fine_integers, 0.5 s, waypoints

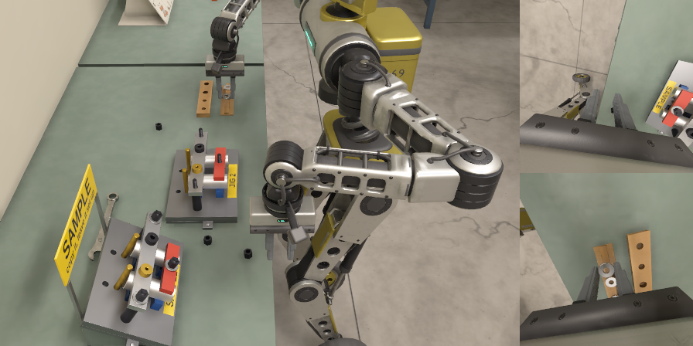R 292 -292 56, 0 0 -100, 99 -10 0, 27. L 239 450 173, 0 0 -100, 100 -10 0, 26. Base. Camera 355 1099 924, -9 -76 -65, -99 12 0
29172,-29180,5599,23286,21056,15,2686,23930,45002,17282,23275,21076,51,2572,0,0,0

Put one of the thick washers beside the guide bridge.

34949,-11095,12823,23252,21064,12,22,23957,45007,17261,23278,21077,40,2572,-9,2,2
